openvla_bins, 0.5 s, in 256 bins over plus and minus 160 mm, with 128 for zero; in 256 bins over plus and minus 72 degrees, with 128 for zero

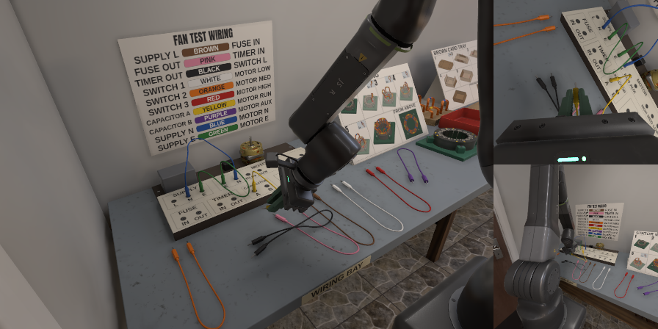R 64 96 666, -44 56 71, -5 -80 60, 11. Base. Camera 1335, -9 -87 -49

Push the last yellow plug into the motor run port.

188 100 132 166 100 70 0 128 128 128
